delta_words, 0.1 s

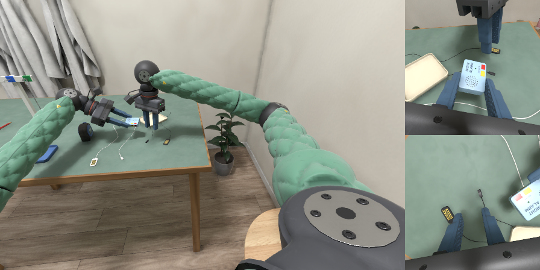R -210 379 626, -7 100 -5, -91 -4 42, 31. L -318 371 651, 84 52 16, 1 28 -96, 39. Camera 457, 0 56 83, 100 0 0

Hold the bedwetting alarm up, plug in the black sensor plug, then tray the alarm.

R left 19 down 18 tipaway 2 ccw 4 tipright 3 L left 20 up 7 away 37 tipaway 5 ccw 7 tipright 1 close 10
